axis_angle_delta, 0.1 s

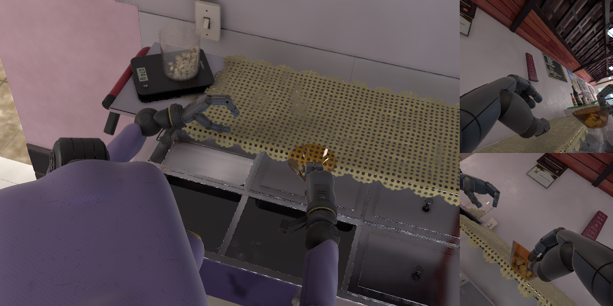R 529 234 1287, 29 71 -64, 25 59 77, 0, tips 17 36 104, 26 49 106, 7 49 106. L 393 440 1324, 81 -45 -37, -51 -23 -83, 32, tips 17 -16 106, 26 -63 107, 7 -63 107. Camera 44 -616 2379, 22 65 -73, 95 -30 2

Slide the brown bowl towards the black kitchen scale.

right position: 0.0 0.0 0.0; rotation: 0.93 -0.37 0.06 0.2; gripper: 0.1; thumb: 0.3 1.8 -0.9; index: 0.0 -1.1 -0.4; middle: 0.0 -1.4 -0.9
left position: 2.1 -2.8 0.3; rotation: 0.78 0.08 -0.62 8.9; gripper: 3.1; thumb: 0.0 0.0 0.0; index: 0.0 0.0 0.0; middle: 0.0 0.0 0.0
